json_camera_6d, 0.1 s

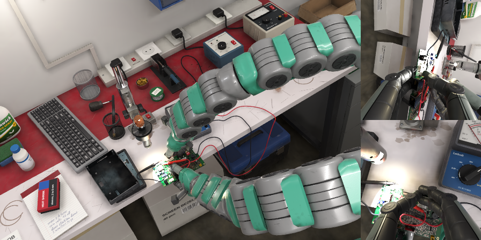R -12 101 1312, -10 42 90, 72 -59 36, 0, tips 0 -6 144, 12 3 146, -12 1 142. L -16 174 1276, -45 -8 89, -48 -82 -31, 0, tips 0 10 144, 12 -4 147, -12 -4 147. Camera 1069, -16 -64 -75
{"right": {"position": [-0.012, 0.101, 1.312], "rotation": [-0.683, -0.689, 0.243, 0.723, -0.590, 0.360], "gripper": 0.000, "thumb": [0.000, -0.006, 0.144], "index": [0.012, 0.003, 0.146], "middle": [-0.012, 0.001, 0.142]}, "left": {"position": [-0.016, 0.174, 1.276], "rotation": [-0.751, 0.572, -0.329, -0.484, -0.817, -0.314], "gripper": 0.000, "thumb": [0.000, 0.010, 0.144], "index": [0.012, -0.004, 0.147], "middle": [-0.012, -0.004, 0.147]}}

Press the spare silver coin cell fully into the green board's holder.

{"right": {"position": [-0.011, 0.102, 1.313], "rotation": [-0.682, -0.691, 0.241, 0.724, -0.589, 0.358], "gripper": 0.000, "thumb": [0.000, -0.006, 0.143], "index": [0.012, 0.003, 0.146], "middle": [-0.012, 0.005, 0.146]}, "left": {"position": [-0.016, 0.174, 1.277], "rotation": [-0.751, 0.572, -0.329, -0.486, -0.817, -0.311], "gripper": 0.000, "thumb": [0.000, -0.011, 0.132], "index": [0.012, 0.016, 0.136], "middle": [-0.012, 0.015, 0.136]}}
